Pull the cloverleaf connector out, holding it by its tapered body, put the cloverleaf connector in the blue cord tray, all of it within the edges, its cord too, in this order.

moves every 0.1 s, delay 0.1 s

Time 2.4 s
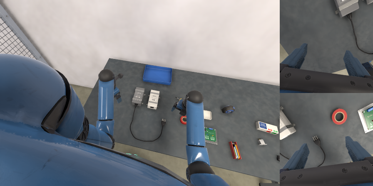C557 R565694335498599510585507447094e557647251 L460686364501599512565508424094e459654282

hold
B499497497
B498490491
L501499499 B495480483
B492471474
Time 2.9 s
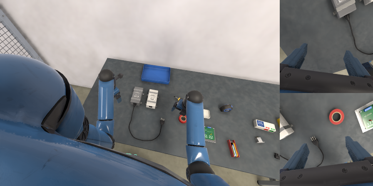C557 R566694335498600510585506447094e557647251 L460686364501599511565508424094e460654281

B490463467
B489457461
B487452457
B486450455
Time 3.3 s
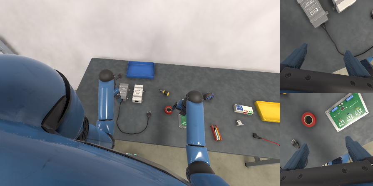C557 R565694335498599510585507447094e554647254 L460686364501599511565508424094e456654283

B486451455
B486452456
B487455459
B489461464
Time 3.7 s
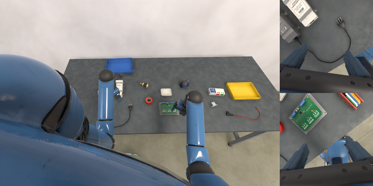C557 R565694335498599510585507447094e554647254 L459686364501599512565508424094e456654283

B492469471
B494476478
B497486487
hold
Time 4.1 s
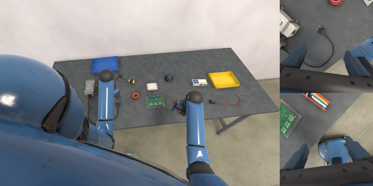C557 R565694336497599510585508447094e555647253 L459685365501599512565509424094e457654283

hold
hold
hold
hold
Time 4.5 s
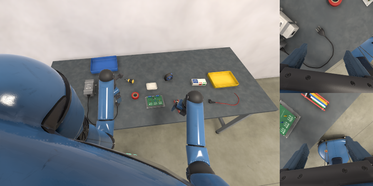C557 R566694335498600510585507447094e558647250 L460686364501599511565508424094e461654281

hold
hold
hold
hold
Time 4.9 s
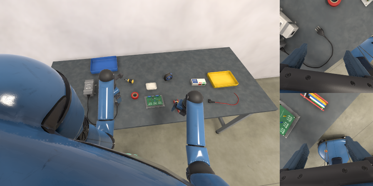C557 R565694336498599510585507447094e556647251 L459685365501599512565508424094e459654283

hold
L494502501502498499500
L488504501505495498493
L481506501508491496500
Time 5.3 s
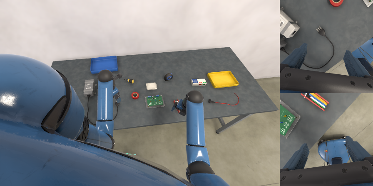C557 R565694335498599510585507447094e557647251 L458686365502599514567509426094e459654281

L475509502510489495489
L472510503511488495500
L472510504511488495486
L472510504511488495500
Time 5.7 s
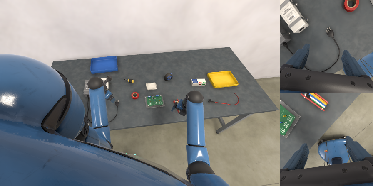C557 R565694336498599510585507447094e557647251 L447690366506596529579513440078e459655274

L471510503511488495496
L471510503511488495500
L472510503511488495495
L472509503511488495500
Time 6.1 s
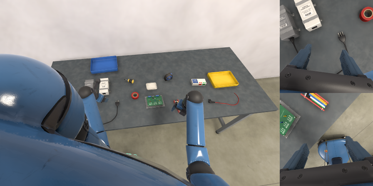C557 R565694335498599510585507447094e557647251 L434695368507589545590514458069e460655268

L471509503511488495496
L471509503511488495500
L471510503510488495495
L471510504510488496500
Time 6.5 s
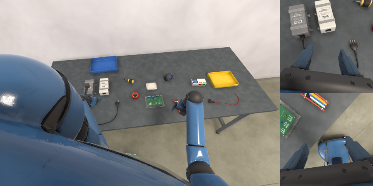C557 R565694335498599510585507447094e557647251 L421699370505580560597511478060e461655266

L472510505510489496495
L474511505509489496500
L475512506508490496495
L477515508506491496500
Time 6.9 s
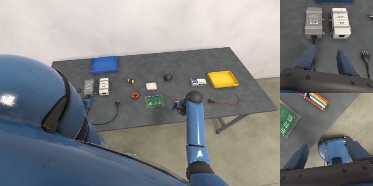C557 R565694335498599510585507447094e557647251 L409704372499570571600506496050e460655268

L480517510505492497495
L484519512503494498500
L486519513501495498497
L490517512500496498500
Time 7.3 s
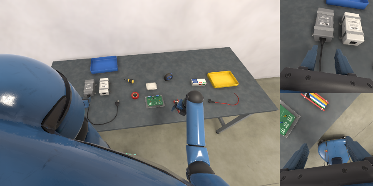C557 R565694335498599510585507447094e557647251 L401712377494566575600501507042e456655273

L494513509500497499500
L497507505
hold
hold
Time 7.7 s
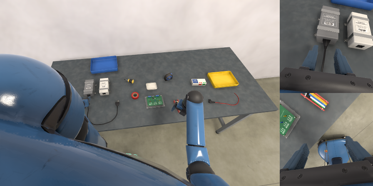C557 R565694335498599510585507447094e557647251 L398717380492566575599500510042e452654278

hold
hold
L499504503498500499500
L499509506497500499496
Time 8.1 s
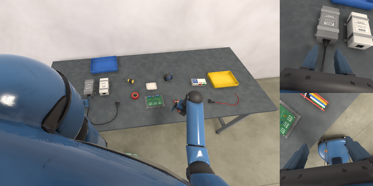C557 R565694335498599510585507447094e557647251 L398717381492566575599500510042e452654278

L499514509495500500500
L498517511494500500494
L498516511494499499500
L499515511494499499500
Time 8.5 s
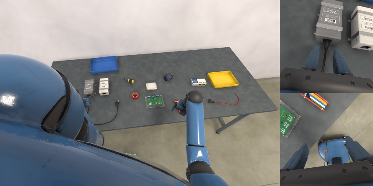C557 R565694335498599510585507447094e557647251 L398724385493571570599500510036e448653284

L499512510496500499500
L498510508498500500500
L499507506498500500500
L500505505
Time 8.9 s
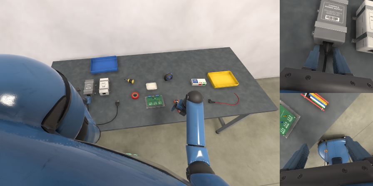C557 R565694335498599510585507447094e557647251 L397730389493575565599500511036e443650291

L499502503
hold
hold
hold
L500500501
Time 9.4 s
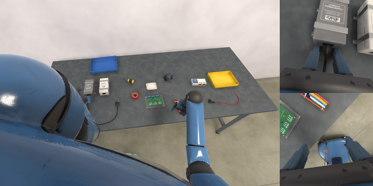C557 R565694335498599510585507447094e557647251 L397730390493576565599500511036e442650294

L500501502
hold
L500501501
L500500501
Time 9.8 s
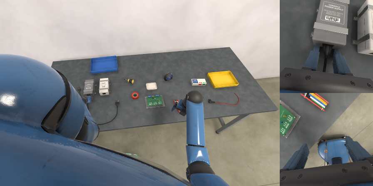C557 R565694335498599510585507447094e557647251 L397731391493576565599500511036e442649294

L500500502
hold
L500499501
L500500501500500501464
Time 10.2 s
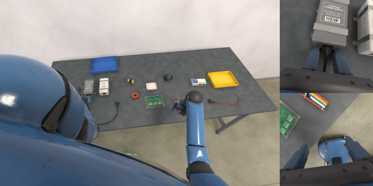C557 R565694335498599510585507447094e557647251 L397731391493576565599500511036e441649295

hold
hold
hold
hold
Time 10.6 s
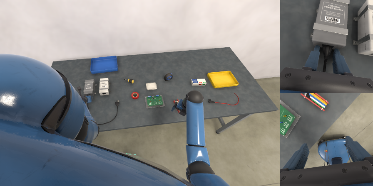C557 R565694336498599510585507447094e557647251 L397731392493576565599500511028e441649295

L500500501
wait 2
L500500499
L500500496
L501501493
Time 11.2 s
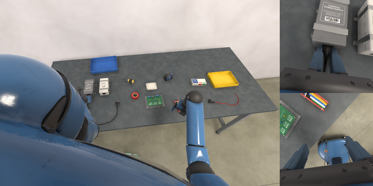C557 R565694335498599510585507447094e557647251 L397731391492576565599500511022e442649295

L502501491
L502501490
L502501488
L503501487
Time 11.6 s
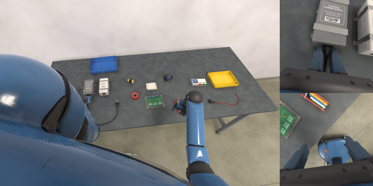C557 R565695335498600510585507447094e557647250 L397731390492575566599501511022e442650293

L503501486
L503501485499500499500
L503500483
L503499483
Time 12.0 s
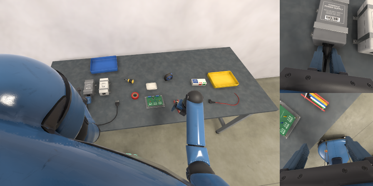C557 R565695335498600510585507447094e557647250 L397731389493575566599500511022e443650291

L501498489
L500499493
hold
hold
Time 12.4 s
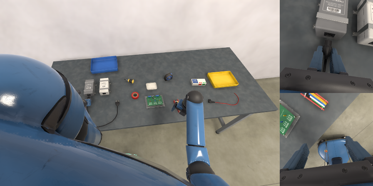C557 R565694336498599510585507447094e557647252 L398730384493575565599500511022e445652289

hold
hold
hold
L501499499
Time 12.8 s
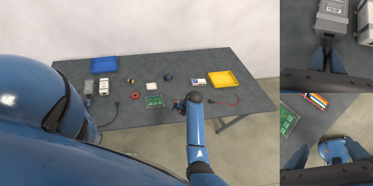C557 R565694335498599510585507447094e557647251 L398730384493576565599500511022e445652288

hold
L501500499
hold
hold
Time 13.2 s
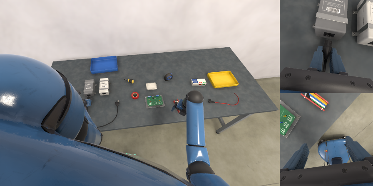C557 R565694335498599510585507447094e557647251 L398730384493576565599500511022e446652287

hold
R500498501 L499498500
R500495503501500500500 L500496500
R501492506503500500500 L500493499
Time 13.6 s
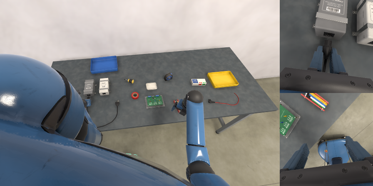C557 R565694336498599510585507447094e557647251 L398730384493576565599500511022e446652287

R501489508504500500500 L501489498
R501485510504500499500 L502482499
R501482512505500499500 L504476499501501500500
R502479514506500499500 L509470500502502501500
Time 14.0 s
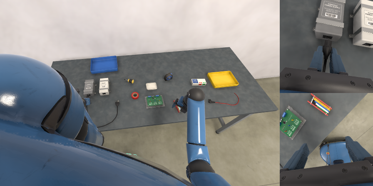C557 R566688340499599516585509448094e557646252 L398723383493575565599500511022e448653285

R502477514506500500500 L513465503502502501500
R502475515506500500500 L518460506502503502500
R502474516507500499500 L522456507503504502500
R502473515508500499500 L525454508504505502500
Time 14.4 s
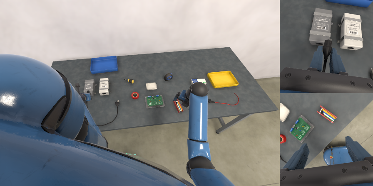C557 R567678347500597525585514449094e557645255 L405707384493573568600503507022e452654279

R502471515508500499500 L526453509504506502500
R502469514508500499500 L527453510504506502500
R501470513508500499500 L528452510505505503500
R501471512507500499500 L528452510505505503500
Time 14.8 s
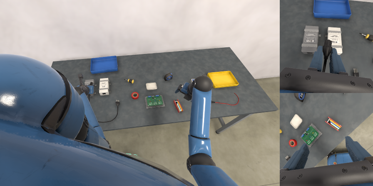C557 R568665353501593537585518451094e558643258 L417686388496569573600506499022e456654276

R501471512507500499500 L528452510504506502500
R501473511507500500500 L527452510504506502500
R501475509507500500500 L527453510504506502500
R501476507506500499500 L528452510504506503500
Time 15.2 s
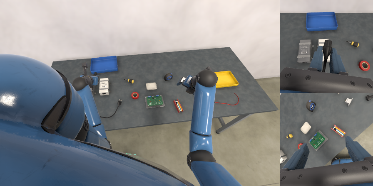C557 R568653358502588547585523453094e558641262 L429665392500564577599510492022e457654276

R501478506505500499500 L528452509504505503500
R500483505505500500500 L527452509504505502500
R500486504504500500500 L527452510504506502500
R501490503 L528452510504506503500
